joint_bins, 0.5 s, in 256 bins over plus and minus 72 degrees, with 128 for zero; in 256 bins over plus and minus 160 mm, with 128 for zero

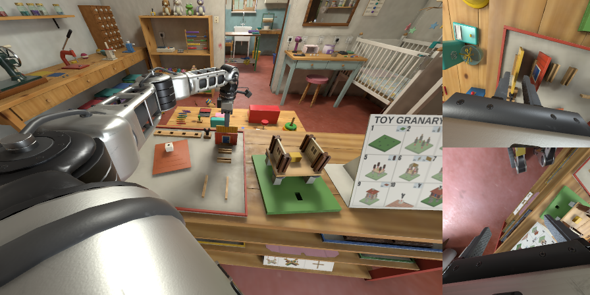R joints 152 47 -119 108 -47 98 -127, 343 -212 385, 0 0 -100, 0 100 0, 110. L joints 81 49 -84 52 -95 86 -49, 547 440 97, 0 0 -100, -79 -61 0, 26. Torso joints 382. Base. Head 43 43. Camera 100 57 481, 53 50 -68, 69 -73 0

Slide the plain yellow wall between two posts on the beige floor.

128 128 128 128 128 128 128 255 122 126 128 125 128 121 128 60 128 128 128 128 128 128
